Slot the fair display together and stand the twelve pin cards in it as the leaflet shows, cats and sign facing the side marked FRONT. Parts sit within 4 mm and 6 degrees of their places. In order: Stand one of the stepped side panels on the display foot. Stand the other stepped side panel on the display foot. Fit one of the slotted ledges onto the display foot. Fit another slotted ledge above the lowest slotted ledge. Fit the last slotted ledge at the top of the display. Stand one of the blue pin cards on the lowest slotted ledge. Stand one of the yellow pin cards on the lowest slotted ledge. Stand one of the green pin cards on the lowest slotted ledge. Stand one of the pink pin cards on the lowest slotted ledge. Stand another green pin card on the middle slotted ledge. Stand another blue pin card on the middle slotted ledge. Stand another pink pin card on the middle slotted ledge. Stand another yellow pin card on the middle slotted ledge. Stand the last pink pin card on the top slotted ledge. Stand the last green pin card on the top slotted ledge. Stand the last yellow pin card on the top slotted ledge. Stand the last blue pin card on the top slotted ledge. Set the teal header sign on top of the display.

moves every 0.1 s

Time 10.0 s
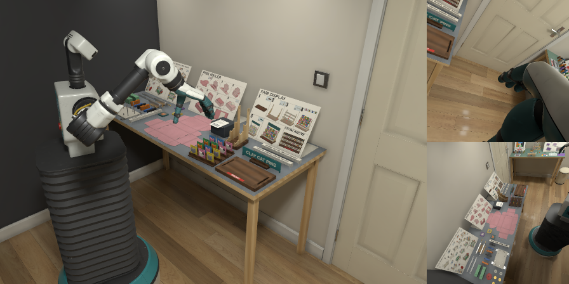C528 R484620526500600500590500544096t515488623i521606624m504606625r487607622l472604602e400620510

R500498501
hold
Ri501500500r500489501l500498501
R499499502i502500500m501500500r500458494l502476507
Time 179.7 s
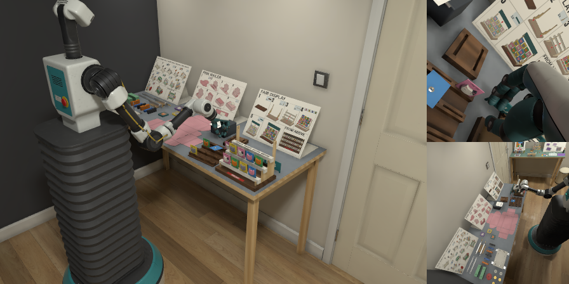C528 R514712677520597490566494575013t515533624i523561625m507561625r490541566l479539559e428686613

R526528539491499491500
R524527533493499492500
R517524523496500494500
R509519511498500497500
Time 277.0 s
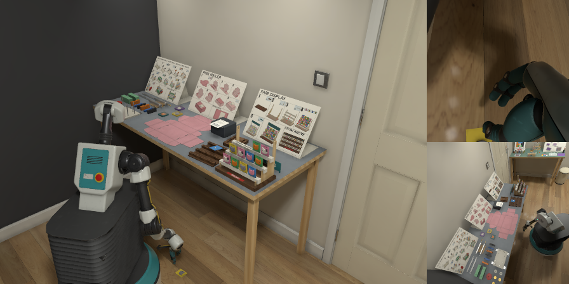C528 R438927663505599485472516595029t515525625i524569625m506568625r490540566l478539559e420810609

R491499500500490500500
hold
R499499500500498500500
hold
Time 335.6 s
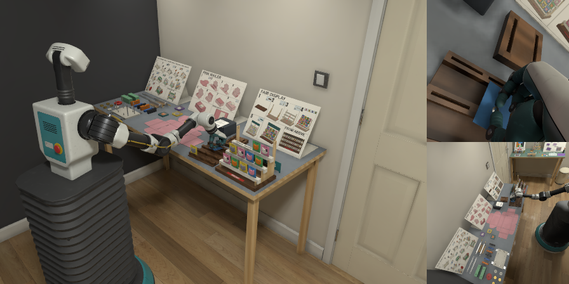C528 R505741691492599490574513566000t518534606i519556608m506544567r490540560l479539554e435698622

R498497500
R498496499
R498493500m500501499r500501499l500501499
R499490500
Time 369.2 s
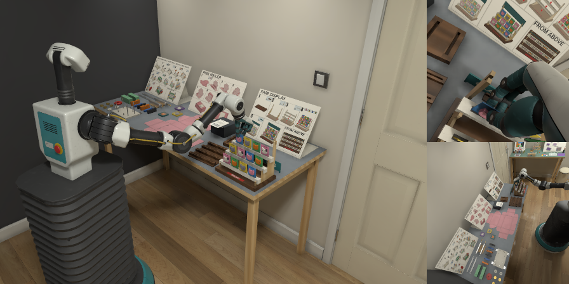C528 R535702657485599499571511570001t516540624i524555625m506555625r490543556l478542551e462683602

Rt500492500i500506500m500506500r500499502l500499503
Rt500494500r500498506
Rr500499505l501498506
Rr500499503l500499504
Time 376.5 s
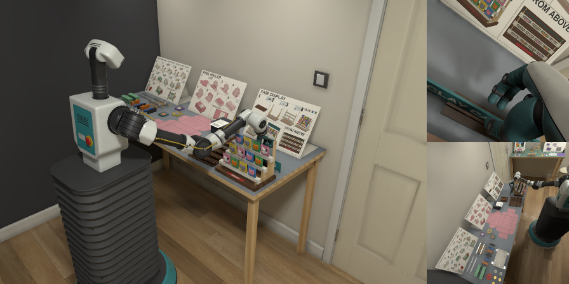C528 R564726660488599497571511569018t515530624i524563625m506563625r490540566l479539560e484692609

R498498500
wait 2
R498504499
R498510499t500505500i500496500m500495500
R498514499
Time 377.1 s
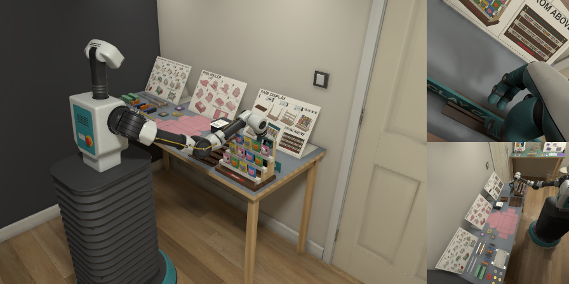C528 R564728660488599497571511569016t515531624i524562625m506562625r490540566l479539560e484693608

R498513499t500505500i500496500m500495500
R498508499t500504500i500495500m500495500
Rt500504500m500495500
R498495500502500498500t500504500i500495500m500495500
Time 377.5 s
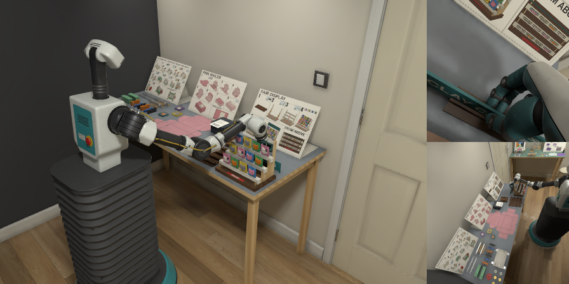C528 R564733659488599497571511569004t515537624i524556625m506555625r490540566l479539560e483694608

R498492500503500497500t500504500i500495500m500499500
R498493499t500499500i500495500
Rt500505498i499499499m500497498r500500499l500500499
Rt501508497i498498498m500496498r500500497l501500497
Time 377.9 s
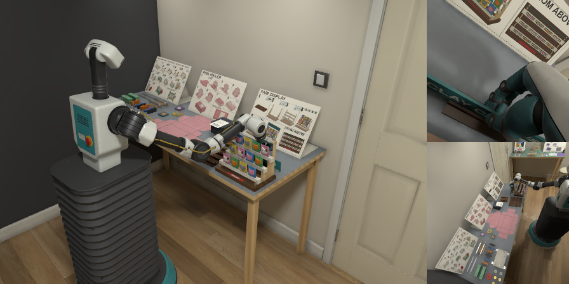C528 R564731659490600500571507570002t515537625i524553626m506554625r490540566l479539560e483696606

Rt501509497i499500499
Ri499497499m499496499r500500497l501501497
R498497500r500500497l500500497
R498495500r500500497l500500498
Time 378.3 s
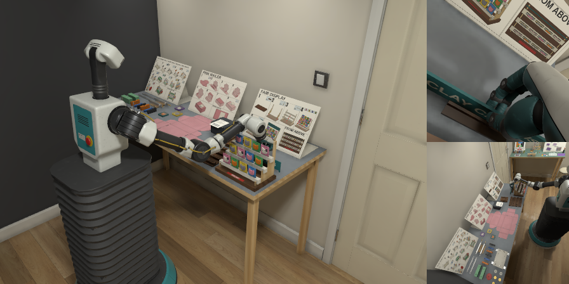C528 R564731659490600500571507570000t515539624i523554625m506554626r490540562l479539556e483696606

R498494500l500501498
R498493500
R499492499t500507498m500496498r500501499l500501499
R499491499
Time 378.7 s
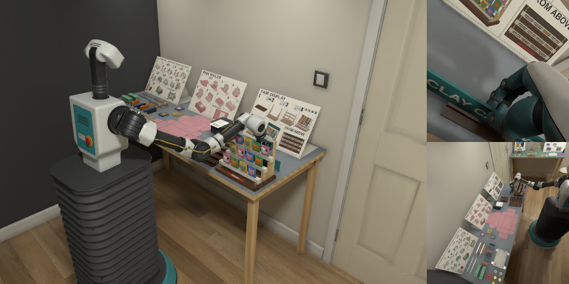C528 R564729659490600500571507570000t515539624i523554625m506553626r490540560l479540554e483696606

R499490499
R498489500r499501499l500501499
R498490500
hold
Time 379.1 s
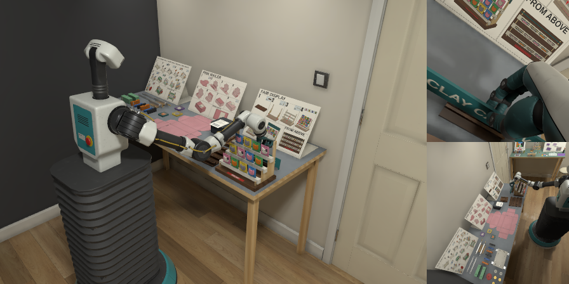C528 R564726659490600500572507570000t515538624i523554625m506553625r490541559l478541553e483695607

hold
hold
R498489500501500499500t500509498m500495498
R498477500t501514495i499494497m500493496r500501499
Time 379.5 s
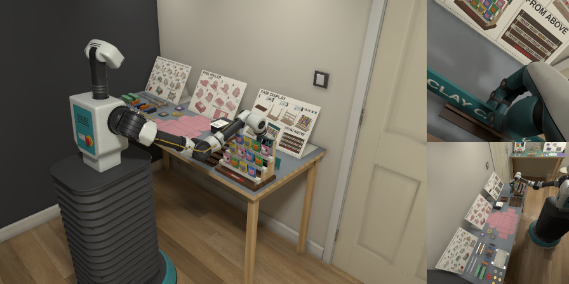C528 R564725659490600500572507570000t515539624i523554625m506553626r490541559l478541553e483695606

R498460500502500498500t501517494i498492497m499491496l500500499
R498448499502500498500m499491495r500501498
R496440497502500498500l500500499
R494438494503500497500i499492497
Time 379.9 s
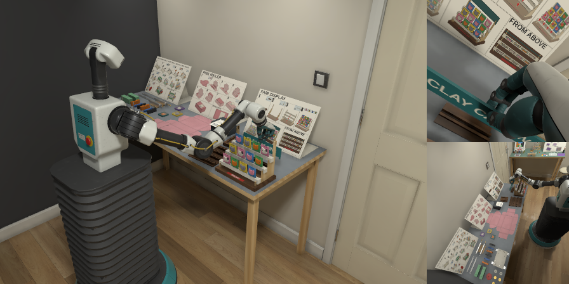C528 R564708659493600503572503570000t515539624i523554625m507553625r490542557l478541552e486691607

R491444490507499494500
R488454485510499491500
R485463479513500488500
R482468476515500487500
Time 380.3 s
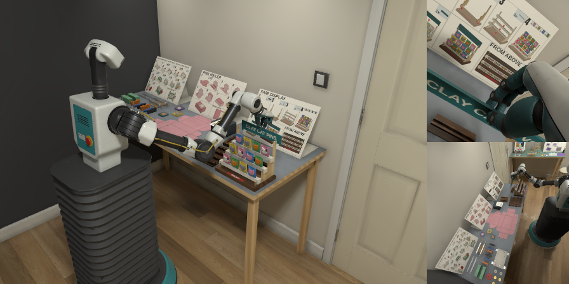C528 R561690654504599514571487569000t515539624i524554625m507553625r490542557l478541552e488693597

R480471475516499486500
R479472475516499486500
R480474476516499487500
R481478478515499488500
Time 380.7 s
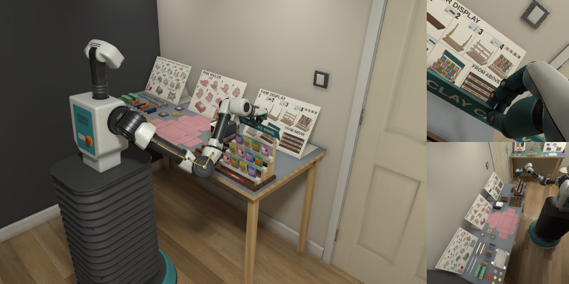C528 R554679645523591534566460564000t515539624i524553625m507553625r490542557l478541552e487697568

R485490485510499492500
R490502493506498495500
R495505499
hold
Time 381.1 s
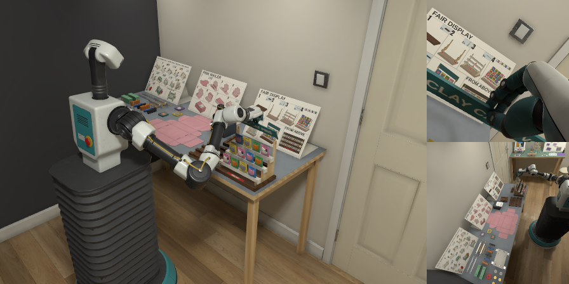C528 R551678641529585543561448560000t515539624i524553625m507553625r490542557l478541552e485690547

hold
hold
hold
R499500498500501501500
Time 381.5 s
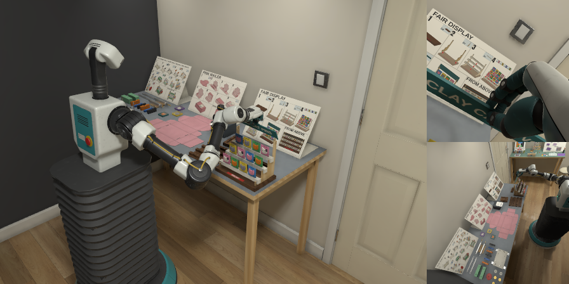C528 R551678642529585544561448560000t515539624i524553625m507553625r490542557l478541552e485690546

R499502498500501502500
R499504498
R499505499
R499506500
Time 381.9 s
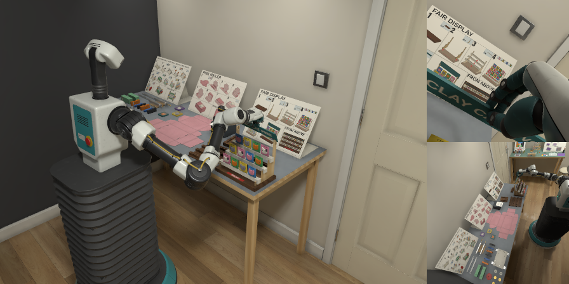C528 R551680641528586543562449560000t515539624i524553625m507553625r490542557l478541552e485689544

R498505501
R496502503
R494500505
hold
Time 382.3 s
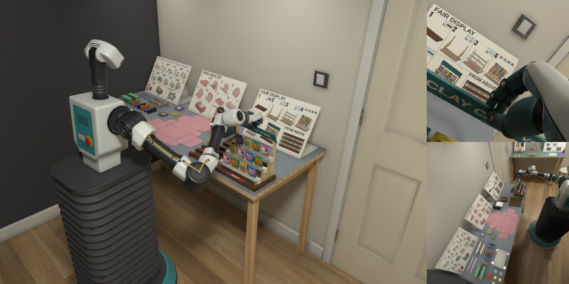C528 R550682642528586543562449560000t515539624i524553625m507553625r490542557l478541552e484691545

R497499503499501499500
R497502502497501497500
R496503502496500496500
R497502501496500497500
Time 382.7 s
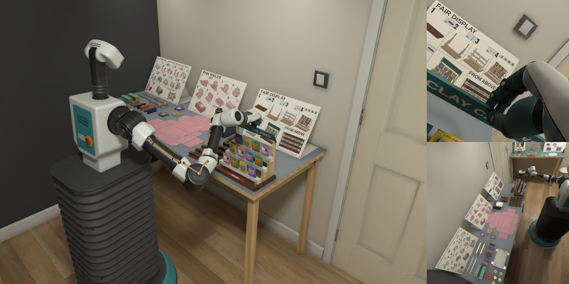C528 R549683642531586541561449561000t515539624i524553625m507553625r490542557l478541552e483695549

R498500500498500498500
hold
R498499499500500500500
R498498499499500502500t502517493i498493497m499490495r500501499l500501499
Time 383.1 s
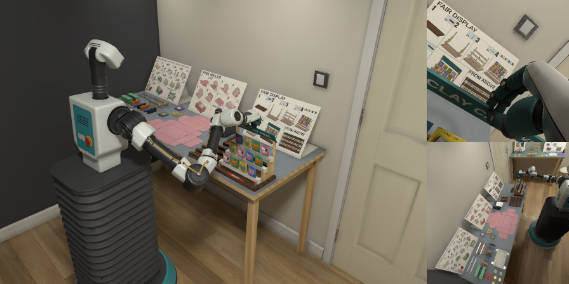C528 R549684642532586539560450562000t515539624i524553625m507553625r490542557l478541552e483696549

R500497500498500504500
R503496503493501508500
R506495506489501512500
R507495508486500514500
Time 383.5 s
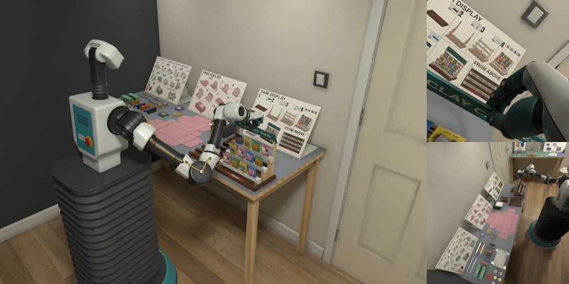C528 R551683643521593530566464566000t515539624i524553625m507553625r490543556l478542551e486698560

R508496508485499515500
R508498507485499514500
R506499506487500513500
R503499504492500508500
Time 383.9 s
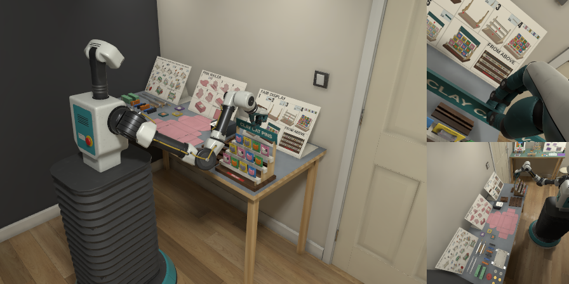C528 R554684645503599513570489571000t515539624i524553625m508553625r490543556l478542551e490694585

hold
hold
hold
hold
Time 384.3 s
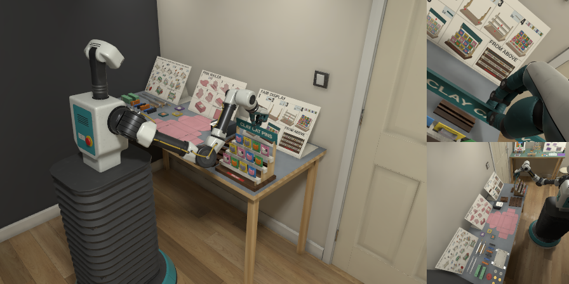C528 R554683645502599512570490571000t515539624i524553625m508553625r490543556l478542551e490693588

R500500501498500503500
R502502501496500506500
R500501502497500505500
R497501503
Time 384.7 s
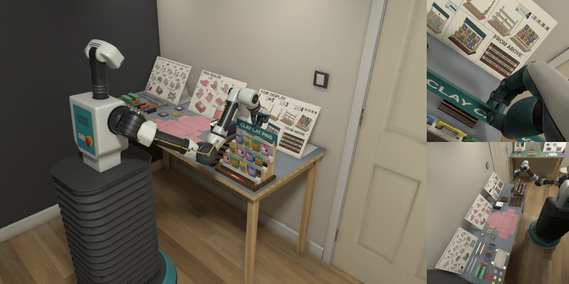C528 R554685645496600508570497571000t515539624i524553625m508553625r490543556l478542551e490691592

R495501502499500499500
R496502501498500498500
R498503500
R499504500499500499500t501513496i499495499m498492496
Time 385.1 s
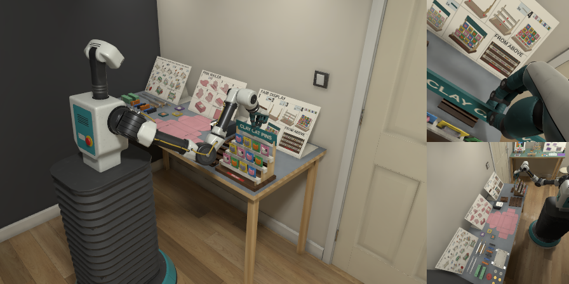C528 R554686646498600506570497571000t515539624i524553625m507553625r490543556l478542551e489692593

Rt500504499i500498500m499497499
R499499499t500499500i500501500m500501500
Rt500497500i500503500m501503500
Rt500495499i500505499m501505499
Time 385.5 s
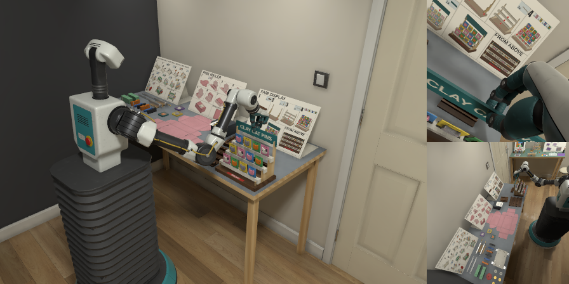C528 R554687646498600506570497571004t515537624i524556626m507555625r490543556l478542551e489693592

Rt500493499i500507499m500509499r500498504l501498503
Rt500496500i500505500m499506500r500499503l501497504
Rr500498507l500499503
Rr500500504l501499505
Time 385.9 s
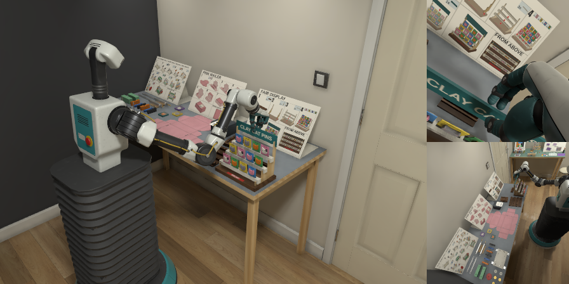C528 R554687646498600506570497571015t515532624i524562625m507562625r490541561l478540554e489693592

Rr500500504
Rr500500502l501499504
Rr500500502l500500502
hold
Rr500499501
R498493500r500499501
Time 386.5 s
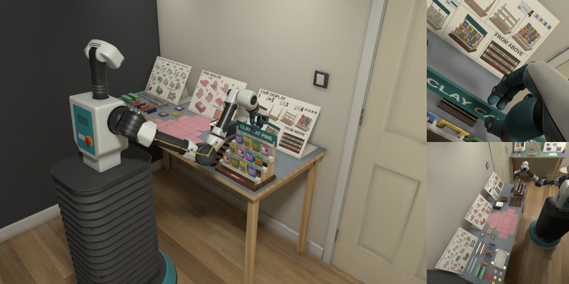C528 R554687646498600506570497571015t515532624i524561625m507562625r490541565l479539559e489693592

R498485500
R495474497t500493500i500508500m500507500
R490465492
R480468481t500494500
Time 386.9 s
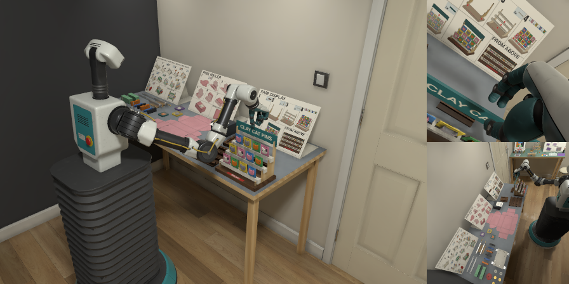C528 R552679644498600506570497571026t515527624i524567625m507567625r490540566l479539559e491689594

R468479469
R462493463
R463498464
R467499469
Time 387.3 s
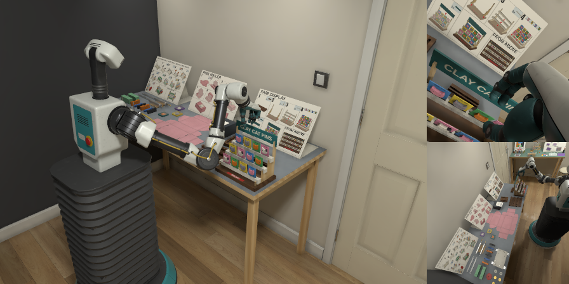C528 R540674632499600506570496571030t515525624i524569625m507569625r490540566l479539559e493689572

R473498476
R479498483
R487498492
R493499498
